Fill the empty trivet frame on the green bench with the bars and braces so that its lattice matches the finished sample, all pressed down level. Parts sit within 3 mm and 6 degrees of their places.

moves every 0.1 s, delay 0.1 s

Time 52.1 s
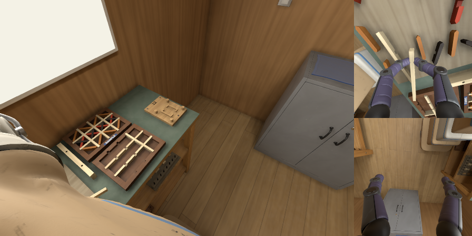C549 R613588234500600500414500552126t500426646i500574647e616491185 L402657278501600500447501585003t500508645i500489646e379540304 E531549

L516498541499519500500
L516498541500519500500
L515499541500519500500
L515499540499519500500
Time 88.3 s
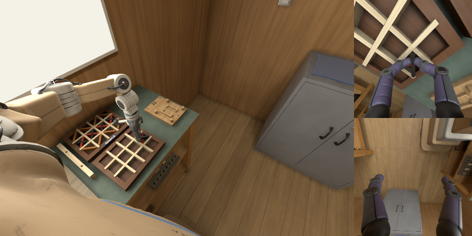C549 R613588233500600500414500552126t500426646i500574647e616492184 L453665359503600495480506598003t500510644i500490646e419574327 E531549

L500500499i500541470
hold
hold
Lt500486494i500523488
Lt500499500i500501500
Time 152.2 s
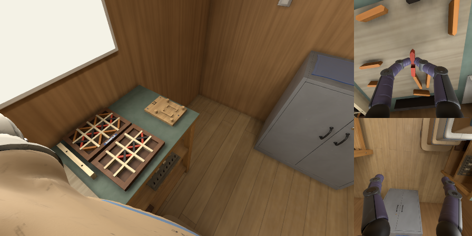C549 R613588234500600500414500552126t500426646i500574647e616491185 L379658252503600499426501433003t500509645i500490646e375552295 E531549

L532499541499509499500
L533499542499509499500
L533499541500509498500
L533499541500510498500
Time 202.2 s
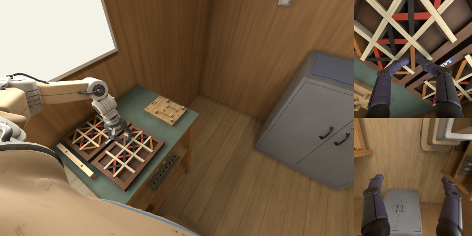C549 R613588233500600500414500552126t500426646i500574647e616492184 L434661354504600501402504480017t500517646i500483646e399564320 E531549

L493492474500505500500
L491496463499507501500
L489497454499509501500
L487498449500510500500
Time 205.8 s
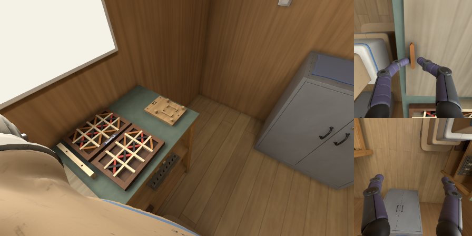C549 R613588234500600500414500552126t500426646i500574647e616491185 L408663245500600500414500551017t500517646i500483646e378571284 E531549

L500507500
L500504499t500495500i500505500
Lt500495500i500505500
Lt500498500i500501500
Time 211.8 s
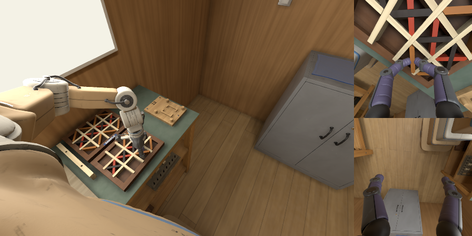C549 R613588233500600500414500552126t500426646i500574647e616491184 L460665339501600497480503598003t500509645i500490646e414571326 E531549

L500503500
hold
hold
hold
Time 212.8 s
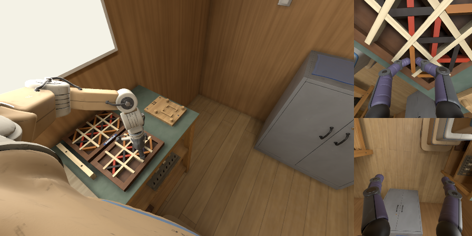C549 R613588233500600500414500552126t500426646i500574647e616491184 L460667339501600498480503598011t500514645i500486646e415571326 E531549

Lt500501500
Lt500502500i500499500
L499497499t500502501
hold
L500496500t500502501i500498501
L500495500t500502500
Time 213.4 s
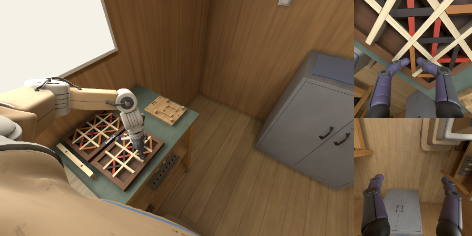C549 R613588233500600500414500552126t500426646i500574647e616491184 L460666339501600498480503598014t500516646i500485646e414571326 E531549

L499491499
L498487498
L493486495500499500500
L487489492
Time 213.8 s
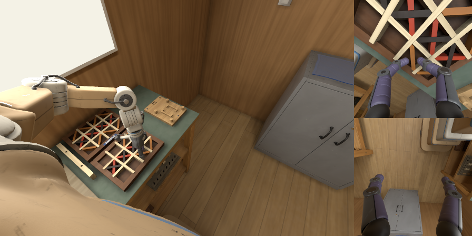C549 R613588233500600500414500552126t500426646i500574647e616491184 L460662339501600498480502598018t500518646i500483647e412569326 E531549

L477492487500498500500
L467495481500496500500
L459497477500495500500
L454498474500496500500
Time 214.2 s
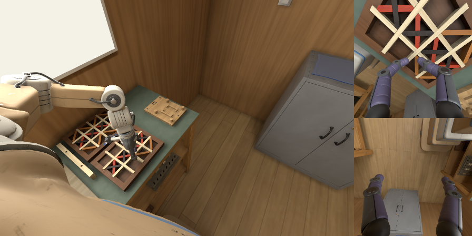C549 R613588233500600500414500552126t500426646i500574647e616491184 L448659332501600498476502597018t500518646i500483647e400564321 E531549

L453498473500496500500
L452497473500495500500
L453496474500495500500
L452496473500495500500
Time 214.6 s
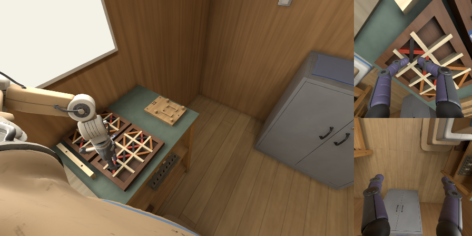C549 R613588234500600500414500552126t500426646i500574647e616492184 L428659321501600499469502595018t500518646i500483647e385552311 E531549

L453496473500495500500
L452497473500495500500
L453498473500495500500
L453499474501495500500
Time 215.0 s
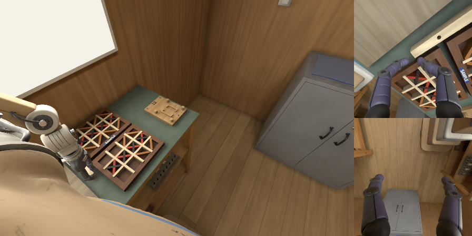C549 R613588234500600500414500552126t500426646i500574647e616491185 L408658310500600498462502592018t500518646i500483647e379538304 E531549

L453500474501496500500e494484488
L453502473501496499500
L454503473501495499500
L453501473500495500500
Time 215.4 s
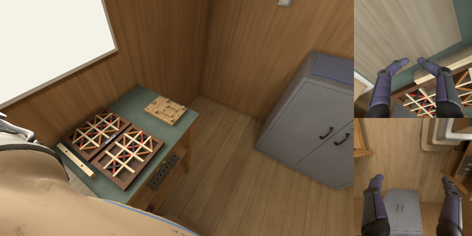C549 R613588234500600500414500552126t500426646i500574647e616491185 L387659298501600499456501590018t500518646i500483647e377533301 E531549

L453499473500495500500
L454498474501495500500
L452499472501495501500
L452499472501495501500
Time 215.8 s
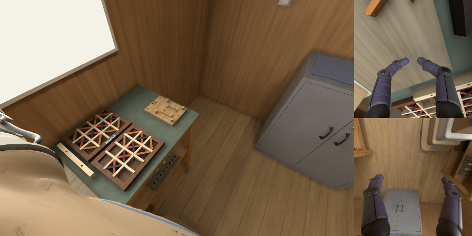C549 R613588234500600500414500552126t500426646i500574647e616491185 L367659287501600499449501586018t500518646i500483647e377537300 E531549

L455500474501495500500
L458501476501496500500
L465501480501497501500e497532487
L472501483501497501500e496522482
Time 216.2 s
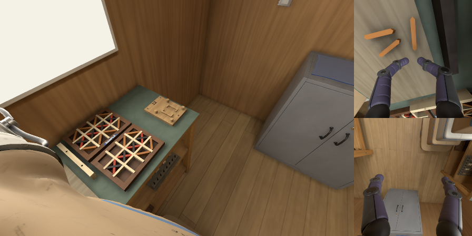C549 R613588234500600500414500552126t500426646i500574647e616492185 L348660276501600499444501583018t500518646i500483647e377551298 E531549

L480500486500497501500
L489501492
L494500495
L498499498
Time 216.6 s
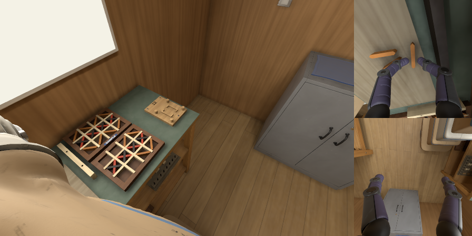C549 R613588234500600500414500552126t500426646i500574647e617492185 L340662272500600500441501581018t500518646i500483647e376557293 E531549

hold
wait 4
L501498499
hold
hold
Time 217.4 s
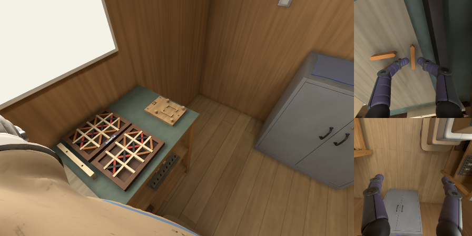C549 R613588234500600500414500552126t500426646i500574647e617492185 L340661272500600500441500581018t500518646i500483647e376556293 E531549

hold
L501502499
L501506499
L500508499
L500509499t500495500i500506500
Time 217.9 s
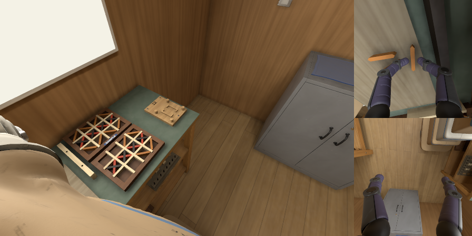C549 R613588234500600500414500552126t500426646i500574647e617492185 L340664272500600500441500581018t500518646i500483647e376558292 E531549

L501507499
L501503499t500495500i500506500
Lt500495500i500506500
L500499499t500499500i500503499
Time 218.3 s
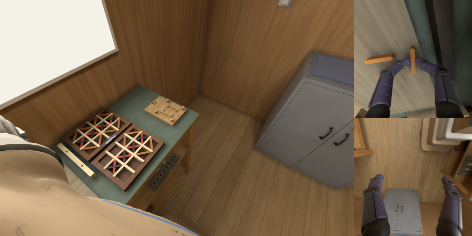C549 R613588234500600500414500552126t500426646i500574647e617492185 L340666272500600500441500581007t500512646i500488648e376560291 E531549

Lt500489494i500519490
Lt500478487i500534478
L500496499t500470481i500541469
L501491499i500540470
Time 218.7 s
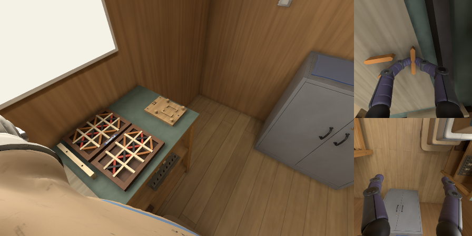C549 R613588234500600500414500552126t500426646i500574647e617492185 L340666272500600500441500581003t500510645i500491646e376560291 E531549

L502486500t500472483i500541470
L504484502
L508485506500501500500
L514488512500502500500
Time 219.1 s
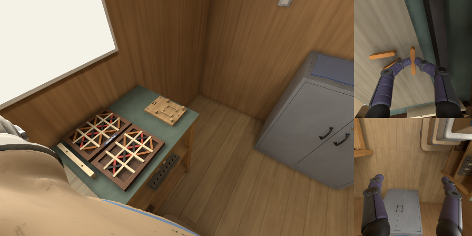C549 R613588234500600500414500552126t500426646i500574647e617492185 L342660273500600500441500581003t500510645i500491646e376554295 E531549

L524492519500503500500
L532495525499505500500
L538497530498506500500
L541497532498506500500
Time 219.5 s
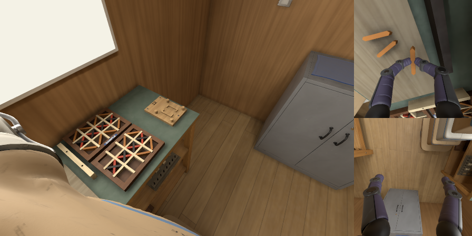C549 R613588234500600500414500552126t500426646i500574647e616492185 L354658284499600499447500585003t500510645i500491646e378540302 E531549

L542497533499506501500
L541498532499505501500
L540499532499505501500
L540498532498506501500
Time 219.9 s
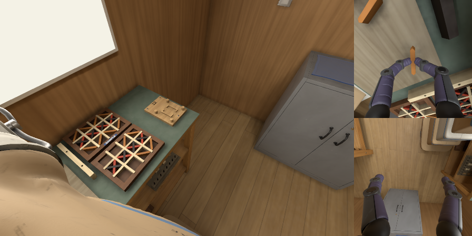C549 R613588234500600500414500552126t500426646i500574647e616492185 L372658299497600498454501589003t500510645i500491646e379532304 E531549

L540494531498506501500
L540490532499505501500
L539492531499505501500
L540497531498506500500
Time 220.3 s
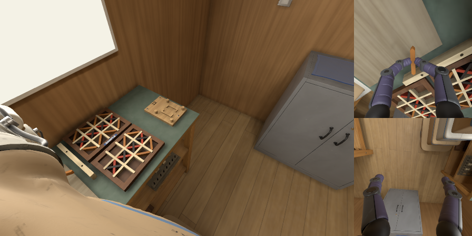C549 R613588234500600500414500552126t500426646i500574647e616492185 L389655313496600496462502593003t500510645i500491646e380532305 E531549

L540499531498506501500
L541500532499506501500
L541501532499506501500
L539503531499505502500
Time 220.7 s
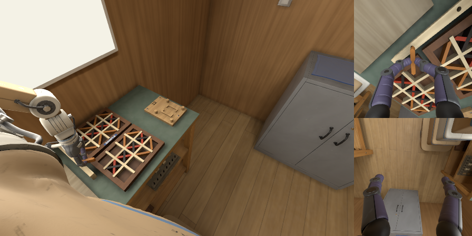C549 R613588234500600500414500552126t500426646i500574647e616492185 L407656328495600495471503596003t500510645i500491646e382545308 E531549

L539505530499505502500
L534507526499505501500
L529505521500505501500
L522503516500503501500
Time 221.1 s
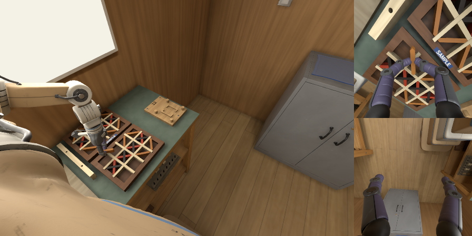C549 R613588234500600500414500552126t500426646i500574647e616492184 L422659340493600494478504597003t500510645i500491646e392562315 E531549

L514502509500502501500
L507501505
hold
hold
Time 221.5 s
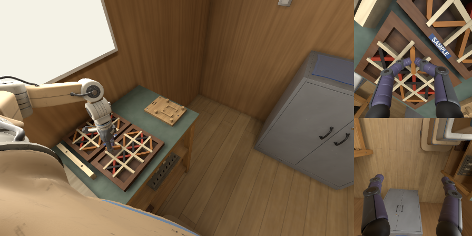C549 R613588233500600500414500552126t500426646i500574647e616492184 L426660343492599494480504598003t500510645i500491646e396565317 E531549

L500499499
hold
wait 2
L500500498500500501500
L500502498
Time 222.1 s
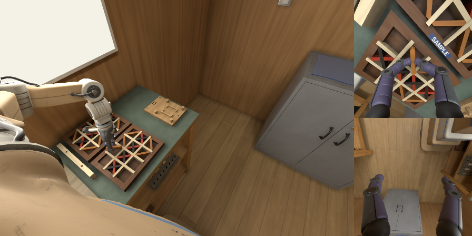C549 R613588233500600500414500552126t500426646i500574647e616492184 L426660343491599494479504598003t500510645i500491646e396566317 E531549

L500503498
L500503499
L502502499
L503501499
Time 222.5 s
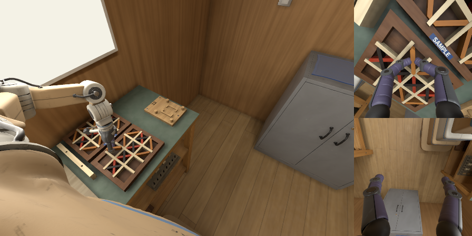C549 R613588233500600500414500552126t500426646i500574647e616492184 L426662343491599494479504598003t500510645i500491646e397567317 E531549

L502501499501500498500
L500502499501500496500
L499503499501500495500
L499503499501500495500
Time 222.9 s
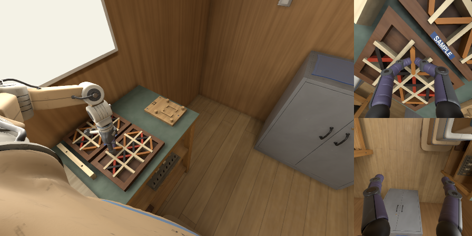C549 R613588234500600500414500552126t500426646i500574647e616492184 L426663343495600495480504598003t500510645i500491646e395566316 E531549

L498503499501500495500
L498503499501500496500
L498504499
L499504498
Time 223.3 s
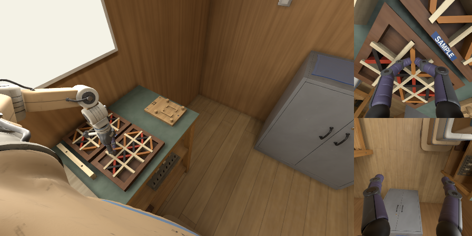C549 R613588234500600500414500552126t500426646i500574647e616492184 L426665343501600496480504598003t500510645i500491646e393566315 E531549

L499504498
L499503499
hold
hold
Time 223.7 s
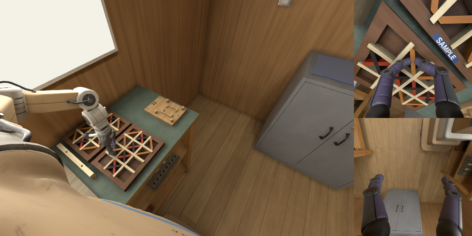C549 R613588234500600500414500552126t500426646i500574647e616492185 L426667343501600496480504598003t500510645i500491646e393566315 E531549

hold
Lt500486493i500523488
Lt500501500i500501500
Lt500502500i500498500
Lt500503500i500497500
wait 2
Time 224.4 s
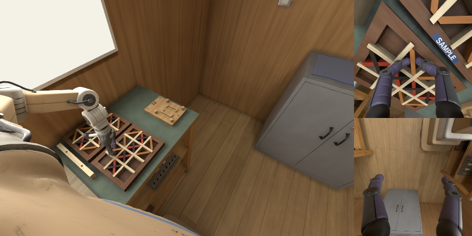C549 R613588234500600500414500552126t500426646i500574647e616492184 L426667343501600496480504598010t500514645i500487646e394566314 E531549

Lt500499500i500499500
Lt500499500
hold
L500498498
L500497498i500498500
L500497499
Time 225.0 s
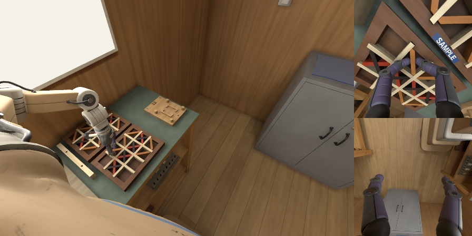C549 R613588233500600500414500552126t500426646i500574647e616492184 L426667343501600496480504598010t500513645i500487646e393566314 E531549

L500496499t500501500i500497500
L500495499i500498500
L499491499t500502500i500498500
L499486498t500502501
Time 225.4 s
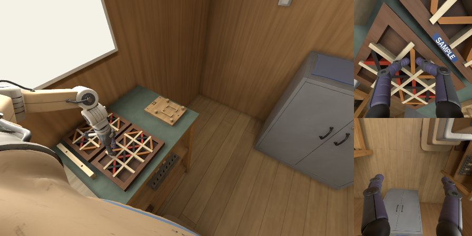C549 R613588233500600500414500552126t500426646i500574647e616492184 L425665343501600496480504598013t500514645i500484646e393565314 E531549

L495486493500501500500t500502501
L490488487500503500500t500502501
L482491479500505500500
L474491471501506500500t500501500
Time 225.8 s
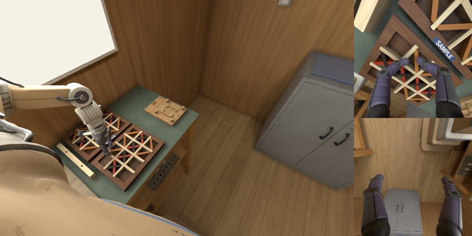C549 R613588233500600500414500552126t500426646i500574647e616492184 L421660338500600496484504599016t500517646i500484646e388558312 E531549

L469493464501508499500t500501500
L465495459500509499500
L463497457500509500500
L463498458501509500500
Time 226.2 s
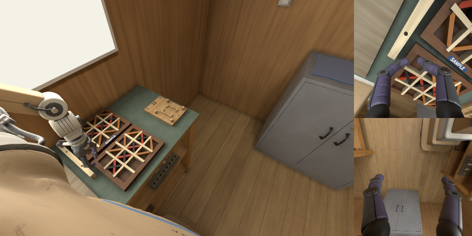C549 R613588234500600500414500552126t500426646i500574647e616492185 L407659321500600497496503600017t500517646i500484646e381542307 E531549

L463498458501509500500
L464498459501509499500e498481495
L464500459501509499500e497489494
L464502459501509499500
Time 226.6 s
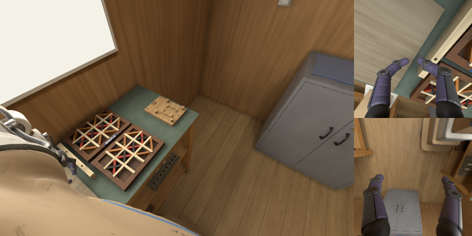C549 R613588234500600500414500552126t500426646i500574647e616492185 L391659303500600498510502599017t500518646i500484646e380533305 E531549

L463503458501509500500
L463501458501509500500
L463499459501509500500
L464499459501509500500
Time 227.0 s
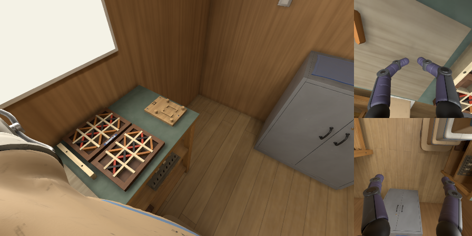C549 R613588234500600500414500552126t500426646i500574647e616492185 L375660285500600498523502597017t500518646i500484646e379536304 E531549

L465500460501508500500
L468501462501508500500
L471501466501507500500
L478501474501505500500
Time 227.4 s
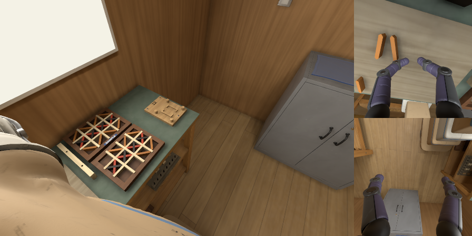C549 R613588234500600500414500552126t500426646i500574647e617492185 L360660269500600499535501594017t500518646i500484646e377547299 E531549

L485502482501504500500
L491501489
L496500494501501500500
hold
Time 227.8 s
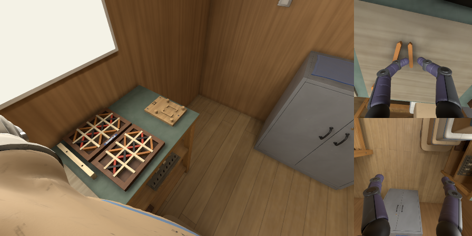C549 R613588234500600500414500552126t500426646i500574647e617492185 L356661264500600500539500592017t500518646i500484646e376552296 E531549

hold
hold
hold
L501502497
L502506495
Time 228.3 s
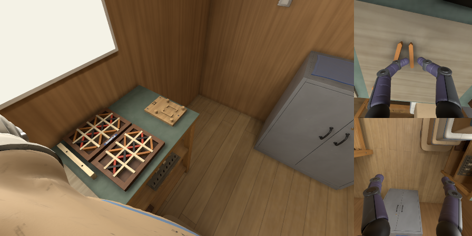C549 R613588234500600500414500552126t500426646i500574647e616492185 L356662264500600500539500592017t500518646i500484646e376553295 E531549

L501508496
L500509499t500495500i500504501
L500507499
L500504499t500495500i500504500
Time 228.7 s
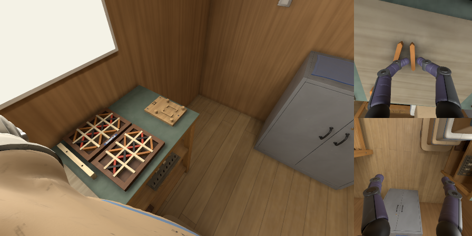C549 R613588234500600500414500552126t500426646i500574647e617492185 L356666263500600500539499592011t500514646i500486647e376556294 E531549

Lt500495500i500506500
Lt500495500i500506500
Lt500495497i500509496
Lt500484491i500525486
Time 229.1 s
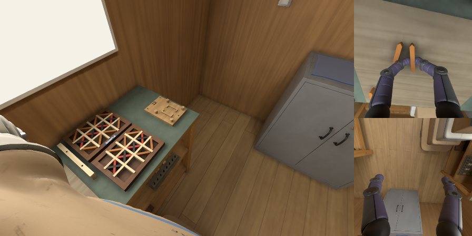C549 R613588234500600500414500552126t500426646i500574647e616492185 L356666263500600500539500592006t500511647i500488648e376556293 E531549

L501496499t500473483i500538473
L501491500t500471482i500540470
L501486500t500471482i500541470
L503484501500501500500
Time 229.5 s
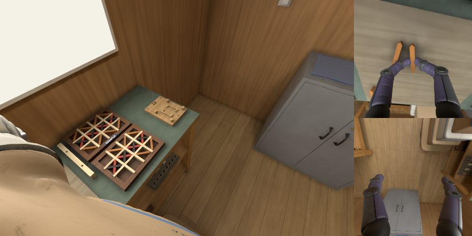C549 R613588234500600500414500552126t500426646i500574647e617492185 L356663263500600500539500592003t500510645i500490646e376554295 E531549

L510485505499503500500
L517488510499505500500
L526492517500507499500
L535495522500510499500
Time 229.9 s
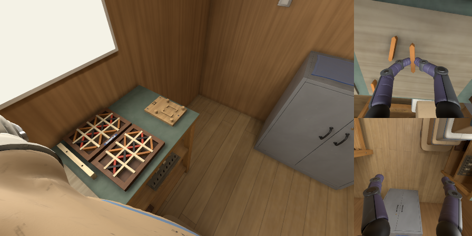C549 R613588234500600500414500552126t500426646i500574647e616492185 L363659268500600500545500589003t500510645i500490646e377546299 E531549

L542497526499512499500
L544498527498513499500
L545498528498513499500
L545499528499513499500
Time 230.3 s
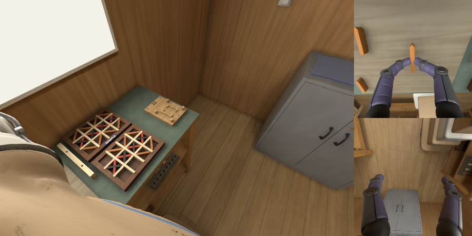C549 R613588234500600500414500552126t500426646i500574647e616492185 L382658280501600498561501579003t500510645i500490646e379537304 E531549

L545499529499513499500
L545498528498513499500
L545494528498513499500
L545491527498513499500
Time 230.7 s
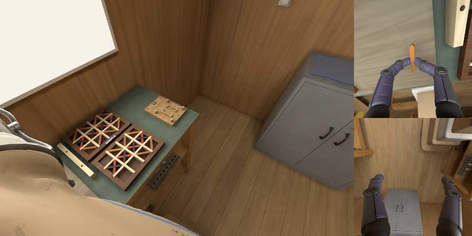C549 R613588234500600500414500552126t500426646i500574647e616492185 L402657293501600496576502565003t500510645i500490646e380535305 E531549

L544493526498513500500
L544497527498513500500
L544499528498513500500
L543501528498513500500
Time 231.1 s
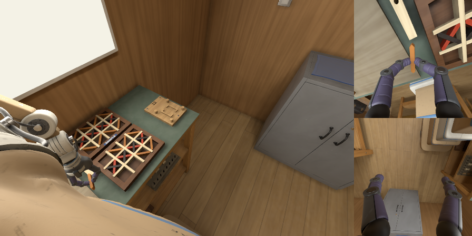C549 R613588234500600500414500552126t500426646i500574647e616492185 L421656305501600493587502549003t500510645i500490646e381546308 E531549

L545504528499513501500
L545507528499513501500
L541505525498512501500e537537522
L539503523498512501500e540523526
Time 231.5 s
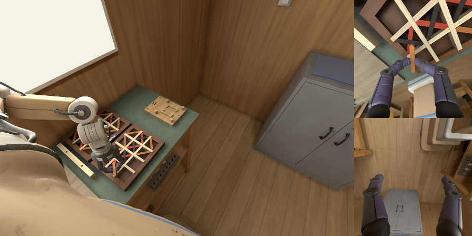C549 R613588234500600500414500552126t500426646i500574647e616492185 L440658318500600491595503532003t500510645i500490646e394566315 E531549

L531502519499510501500e534512523
L524502514500507500500e527507517
L514501508500504500500e517503510
L508501505500503500500e511500507
